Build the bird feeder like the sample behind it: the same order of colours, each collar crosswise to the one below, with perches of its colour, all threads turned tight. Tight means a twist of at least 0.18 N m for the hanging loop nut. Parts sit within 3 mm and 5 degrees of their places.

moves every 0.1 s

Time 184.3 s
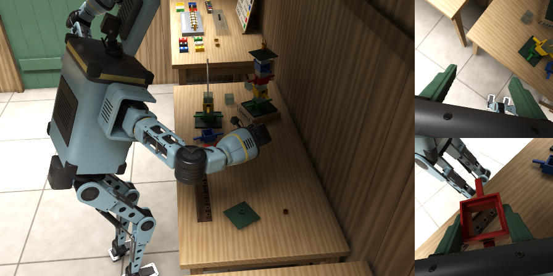C538 R507756546435565540553500585056e483711476 L415696718538590522550500413080e337694726

hold
hold
hold
B500502498
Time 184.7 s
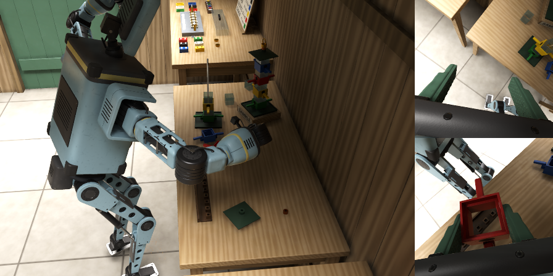C538 R507756546435564540552500585056e483711476 L415696718538590522550500413080e337694726

B499505496
B498509494
B498513491
B497516488
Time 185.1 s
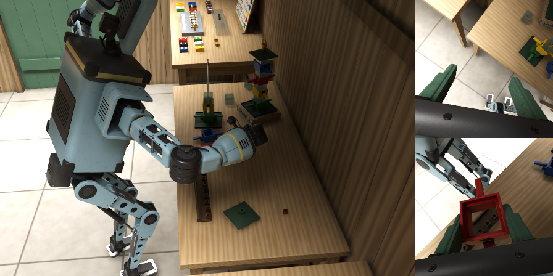C538 R503756547436564542554500584056e479711477 L415695721538590521548500412080e337694729

B497519486
R499500500 B496523484
B496526481
B496528479
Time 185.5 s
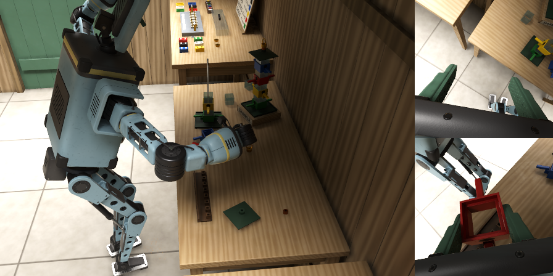C538 R494756549438564545559500581056e467711480 L415695727539590519543500410080e338694739

B495530478
B495533476
B495534475
B495536474
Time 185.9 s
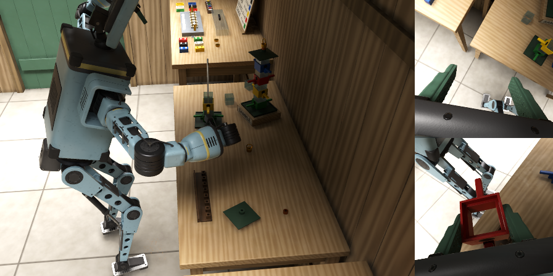C538 R482756553442564549565500576056e450711486 L417696737541590516536500407080e340694754

B494537473
B494538472
B494538472
B494538473
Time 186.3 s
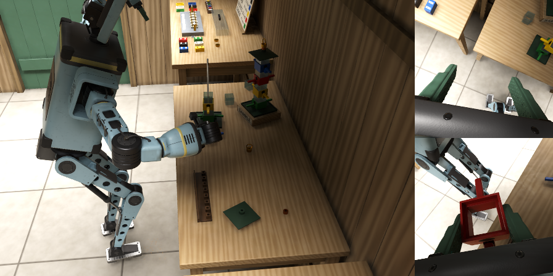C538 R468756558446564554571500571056e431711494 L419696747542590512528500404080e344694771

B494538473
B495537473
B495536473
B495534475
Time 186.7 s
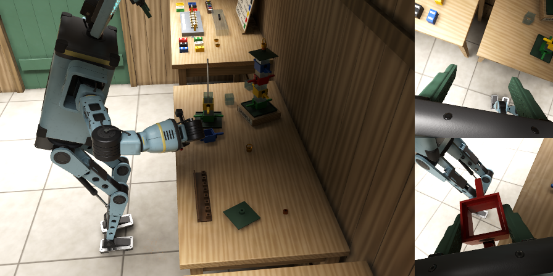C538 R455756565451564559576500564056e413711504 L422696757543590509520500402080e350694787

B495533476
B495531478
B495528479
B496526481
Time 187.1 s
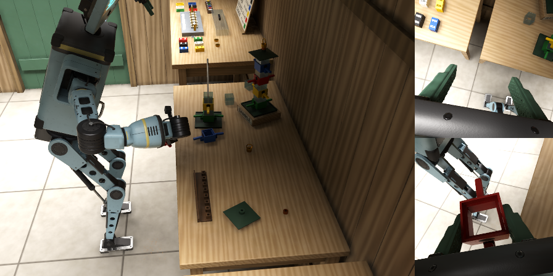C538 R445756571455565562581500559056e398711513 L425696765543590506513500401080e355694800

B496523483
B497520486
B497516488
B498513490
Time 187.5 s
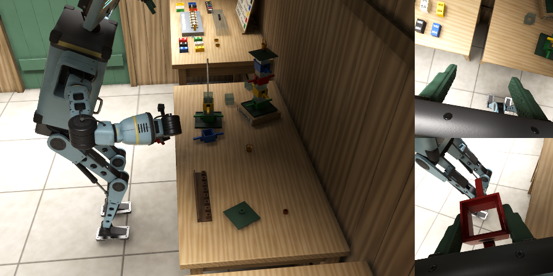C538 R439756575458565563583500556056e389711520 L427696769543590504509500400080e359694808

B499510493
B499506496
hold
hold
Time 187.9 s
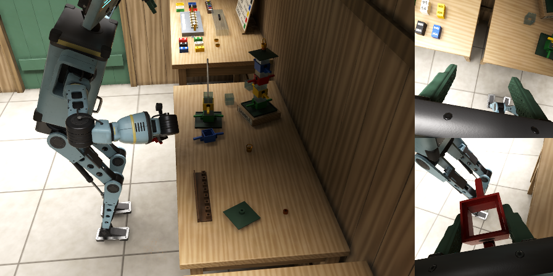C538 R438756576458565564584500555056e386711522 L428696771543590503508500400080e361694811

hold
hold
hold
hold
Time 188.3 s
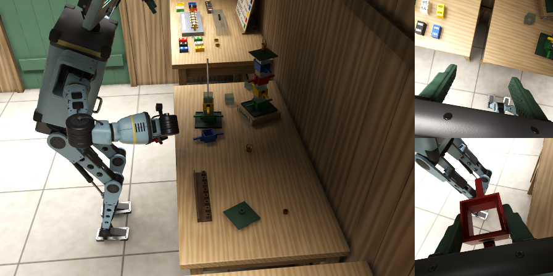C538 R438756576458564564584500555056e387711522 L428696770543590503508500400080e361694811

hold
hold
R503491506500505500500
R507481513500511500500
R512469520500517500500
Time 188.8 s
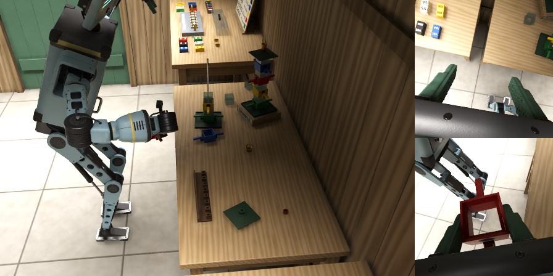C538 R439753579463565567588500548056e385710522 L428696770543590503508500400080e361694811

R516460525500522500500
R517457527500524500500
R517456528501525500500
R518456527501525501500
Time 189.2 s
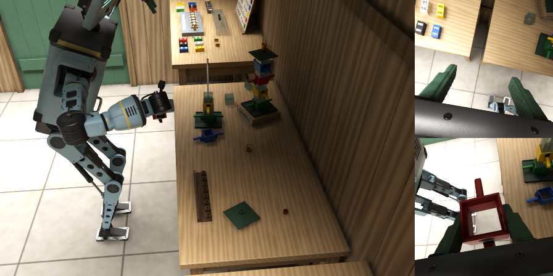C538 R447734590489565576599500514056e381706521 L428696770543590503508500400080e361694811

R518456527500525501500
R518456527500526500500
R518456526500526500500
R519459526500526500500
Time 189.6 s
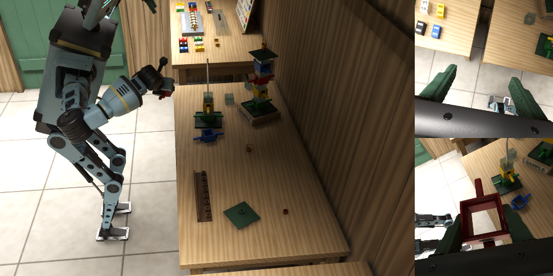C538 R455714602519565574597500476056e384705521 L428696770543590504508500400080e361694811

R521463528500527500500
R522470530500527501500e535492512
R522478532500527501500
R523487534500527500500
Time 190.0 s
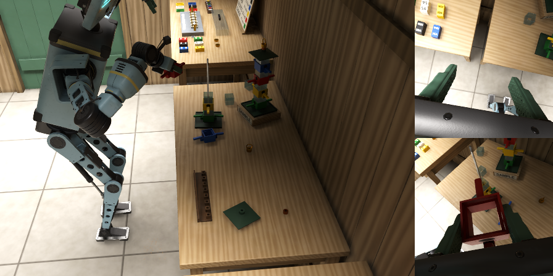C538 R465701615546565561580500440056e400702527 L428695770543590504508500400080e360694811

R525496536500527500500
R526504537501528500500
R526511539501528500500
R526515540500526499500
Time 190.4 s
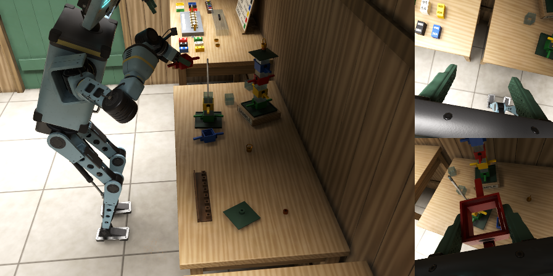C538 R476702632566565538549500413056e422697543 L428696770543590504508500400080e360694811

R526516540500525499500
R524515539500522500500
R523513539500518501500e530491558
R522510539500514500500
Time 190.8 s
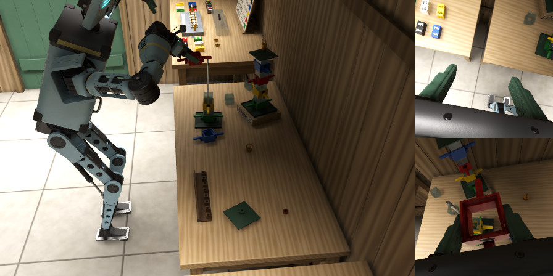C538 R487707650575564515519500402056e440694568 L428696770543590504508500400080e361694811

R521507538500512500500
R521504537500510500500
R520503536499507500500
R516503530500505500500
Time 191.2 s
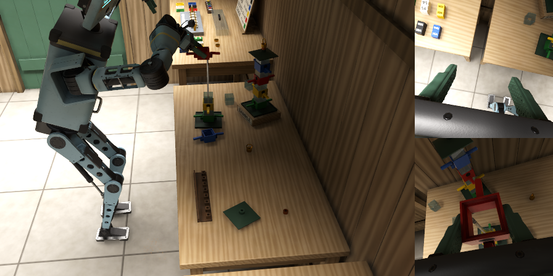C538 R496709667577564503504500400056e446692590 L428696770543590504508500400080e361694811

R512502522500504500500
R507501511
R502501503
hold
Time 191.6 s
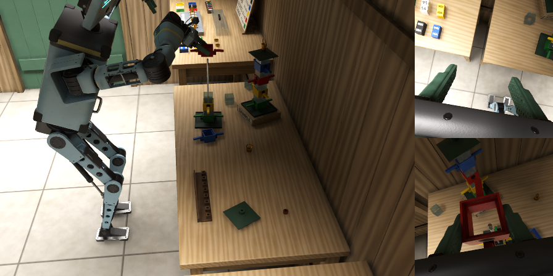C538 R499710673577564500500500400056e447691598 L428696770543590503508500400080e361694811

hold
R502508499
R503517498500501500500
R503530498
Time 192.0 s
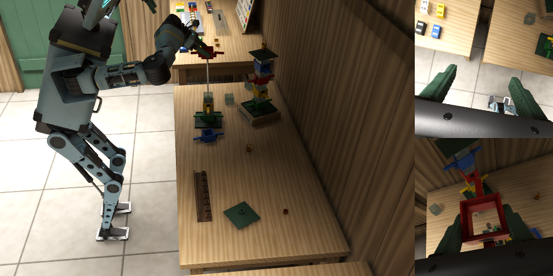C538 R500714672577564500500500400056e447694597 L428696770543590503508500400080e361694811

R501539498
R500545499
R500546500e501521498
R500546500
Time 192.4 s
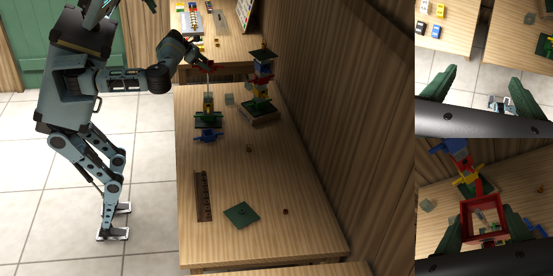C538 R500733672577564500500500400056e448703596 L428696770543590503508500400080e360694811

R500545500
R501545500
R501542500
R500533500
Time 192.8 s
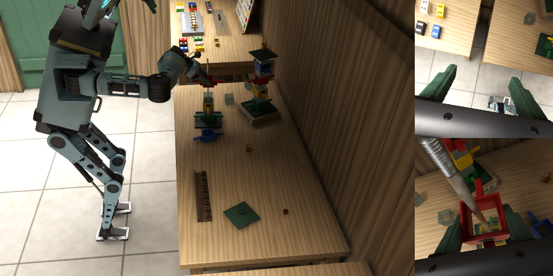C538 R500752672577564500500500400056e447714596 L428696770543590503508500400080e360694811

R499522500
R500510500
R500503500
R500500500
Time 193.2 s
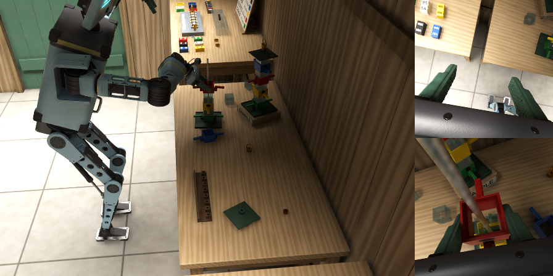C538 R500758672577564500500500400056e447717596 L428696770543590503508500400080e360694811

R500500500500501500500
hold
hold
R499506500
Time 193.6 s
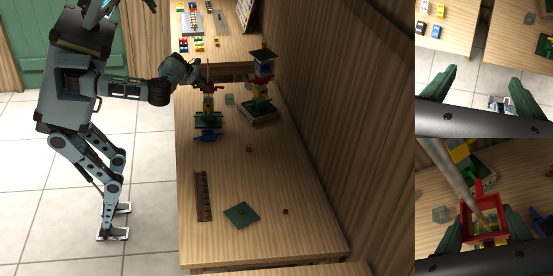C538 R500759672577564499499500400056e447717596 L428696770543590503508500400080e360694811

R498513501
R499514501e500504502
R500511500
R500509500
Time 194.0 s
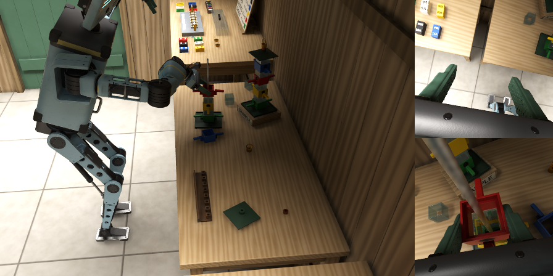C538 R500764672577564499499500400056e447719597 L428696770543590503508500400080e361694811

R500509500
R500506500
hold
hold
hold
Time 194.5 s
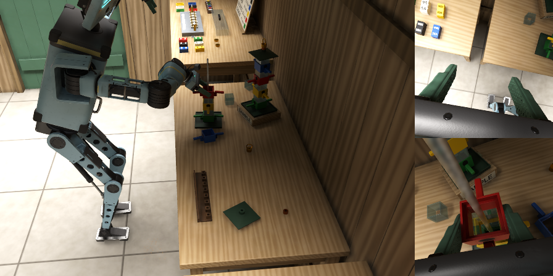C538 R500766672577563499499500400056e447721597 L428696770543590503508500400080e361694811

R499501500 L509506500500500499492
R498500499500500501525 L520513499500500498500
R499499499 L531521498500500497500
R499498500 L540527497500500496500
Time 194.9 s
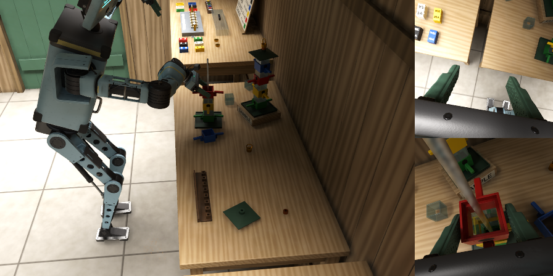C538 R499766672577564499499500400071e447721596 L436701770546589503508500400072e362695811

R495495500 L544530497501500496500
R489490500 L545531497501500495500
R480484499 L546530497500500495500
R471480498 L546531497500500495500
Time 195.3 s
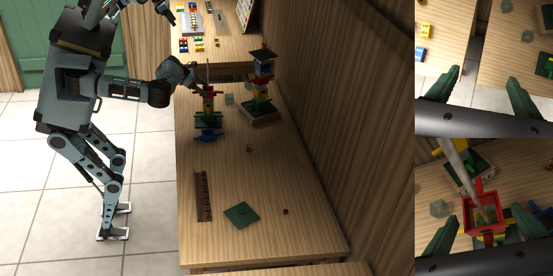C538 R494761672577564500499500400081e447719595 L456715768551586504508500400072e370696810

R469479493500498501500 L545531496500500495500e521501494
R472478485499496502500 L544531494500500495500e523500494
R477478473499494504500 L544531490501500494500e527502492
R481478463500492505500 L542532487501500494500e530505490
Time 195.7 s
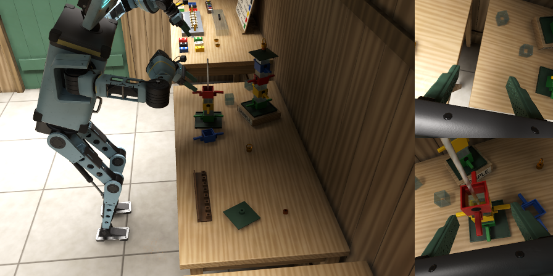C538 R482752666575566504505500400081e446714586 L475729765557582504507500400072e381697807

R482477458500490506500 L540532483500499495500e532506488
R482477456499490506500 L539533480500499495500e532507487
R482478456499490506500e476483445 L536533476500500495500
R482481456498489506500e470484445 L533533473500500495500
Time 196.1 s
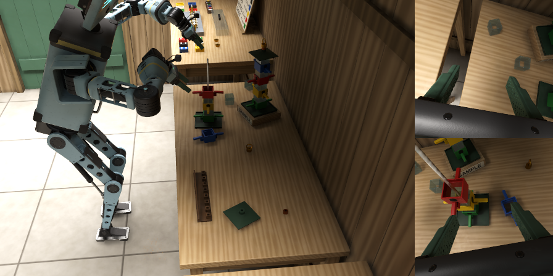C538 R474742647568572514520500402081e438708562 L492743757563578505508500400072e396700800

R481484454498489506500e462487443 L531531469500500494500
R480489452498489506500 L529532466501500495500
R480494452498488506500 L527531464501500495500
R480500452498488506500 L525531463500499495500
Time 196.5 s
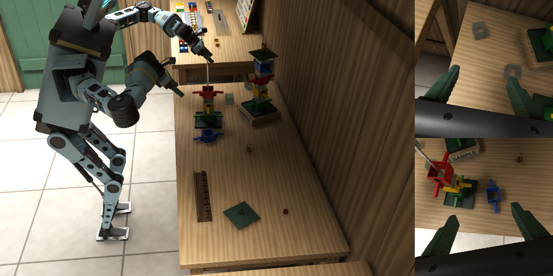C538 R465736626558578523537499407081e418704539 L505757742568573505507501400072e410706790

R480507452498489506500 L524531463500499495500
R481512453498489506500 L524530463500500495500
R481517454497489505500 L524530463500500495500
R481521455497489505500 L524531464500500496500
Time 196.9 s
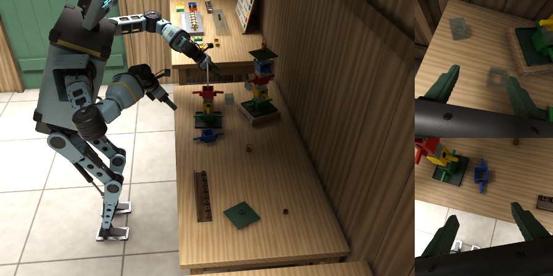C538 R456741605547583529552500415081e392705523 L515771725573568506508500400072e422715776

R482524456497489505500 L520533469500500496500
R483525457496490505500 L515534476
R482525458496490504500 L508531487500500498500
R483524459497490504500e461500497 L504525495
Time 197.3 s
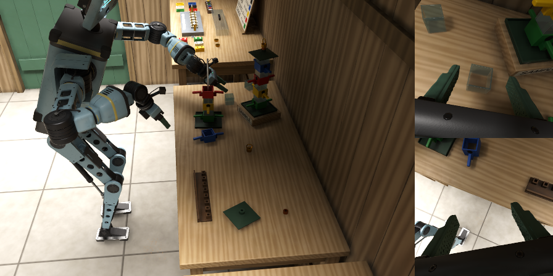C538 R448752586536588531565500424081e369704519 L522785715576565506508500400072e428725763

R487519467497492503500 L501514499
R491513478498494502500 L500504500
R495507488
R499502496499499500500
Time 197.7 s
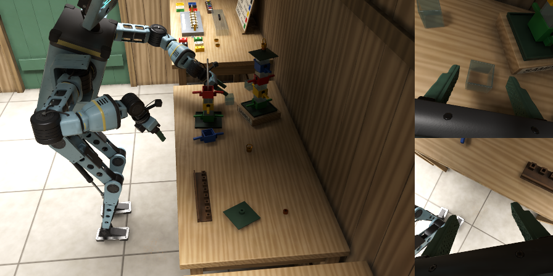C538 R443758575530590531571500430081e360704519 L522789714576564506508500400072e428728762

hold
hold
L504507501
L508514501501500500500
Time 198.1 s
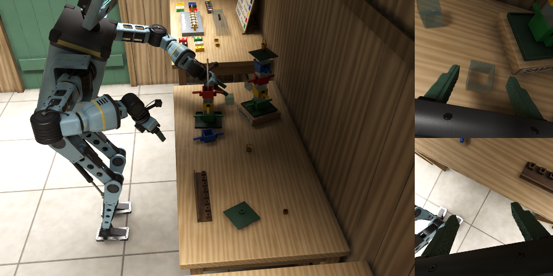C538 R443758575531590531571500430081e360704519 L523790715576564506508500400072e428728761

L510520502
L512523502
L511522502
L509518501
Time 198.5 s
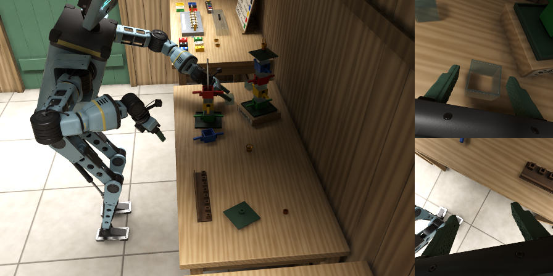C538 R443758575531590531571500430081e360704519 L528799715576564506507501400072e429733755

L506512500
L503507500
hold
L501501501
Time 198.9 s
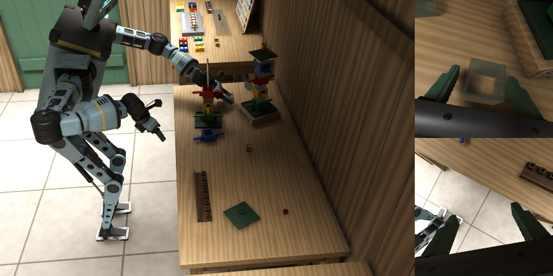C538 R443758575531590531571500430081e360704519 L529803715576564506507501400072e429735751

L501500500500500500469
L500500500
hold
hold
